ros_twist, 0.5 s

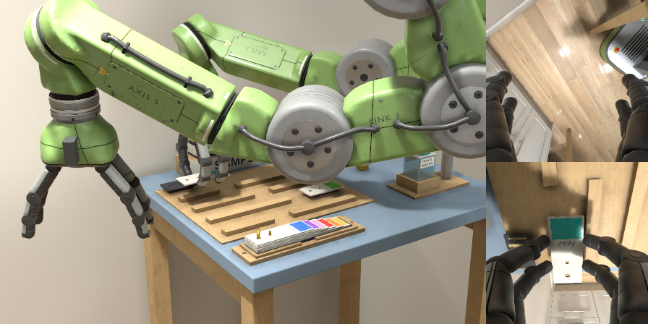R 577 -51 897, 0 0 -100, -91 41 0, 38, tips 18 -27 147, 18 27 146, -18 27 147, -18 -27 146. L 443 350 987, 6 -6 -100, -83 -56 -2, 126, tips 18 74 147, 18 -74 147, -18 -74 147, -18 74 147. Base. Camera -223 914 1368, 56 -76 -34, -81 -58 -3

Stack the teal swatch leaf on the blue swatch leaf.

right_twist: {linear: {x: -0.214, y: 0.087, z: 0.014}, angular: {x: 0.00, y: 0.00, z: 0.00}}
right_gripper: {position: 0.034}
right_thumb: {thumb_x: 0.000, thumb_y: 0.000, thumb_z: 0.000}
right_index: {index_x: 0.000, index_y: 0.000, index_z: 0.000}
right_middle: {middle_x: 0.000, middle_y: 0.000, middle_z: 0.000}
right_ring: {ring_x: 0.000, ring_y: 0.000, ring_z: 0.000}
left_twist: {linear: {x: -0.001, y: 0.000, z: 0.000}, angular: {x: 0.00, y: 0.00, z: 0.00}}
left_gripper: {position: 0.126}
left_thumb: {thumb_x: 0.000, thumb_y: 0.000, thumb_z: 0.000}
left_index: {index_x: 0.000, index_y: 0.000, index_z: 0.000}
left_middle: {middle_x: 0.000, middle_y: 0.000, middle_z: 0.000}
left_ring: {ring_x: 0.000, ring_y: 0.000, ring_z: 0.000}
cmd_vel: {linear: {x: 0.000, y: 0.000}, angular: {z: 0.000}}
